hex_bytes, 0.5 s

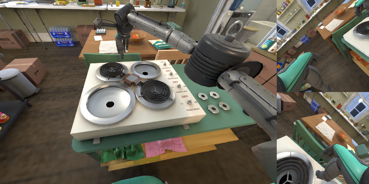R -88 271 549, 1 100 0, -29 1 96, 50, tips 15 14 124, 21 79 125, 4 79 125, -12 79 121, -28 81 109. L -444 171 254, 0 100 0, 17 0 -99, 96, tips 15 12 123, 21 -106 124, 4 -106 125, -13 -107 122, -28 -104 102. Base. Head -10 33. Camera 1194, 3 73 68, 100 -4 0

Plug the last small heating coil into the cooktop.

8008008008008008007AD8008008008008008008008008008008008008008008008008008008008008000008008008008008008008008008008008008008008008007FE7087FF800800
